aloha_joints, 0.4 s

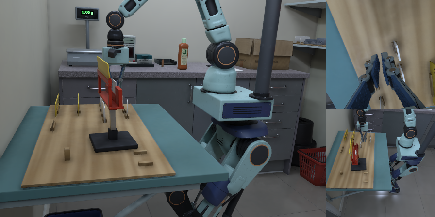R joints 7 18 -2 116 1 46 81, 441 -58 121, -1 1 -100, 100 -1 -1, 8. Torso joints 336. Base. Camera 583 1109 380, -27 -93 -26, -96 27 5
[0.118, 0.318, -0.029, 2.031, 0.020, 0.804, 1.418, 0.06, 0.336, 0.000, 0.000, 0.000]

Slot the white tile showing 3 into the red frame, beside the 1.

[0.117, 0.337, -0.032, 2.011, 0.016, 0.798, 1.419, 0.07, 0.336, 0.000, 0.000, 0.000]
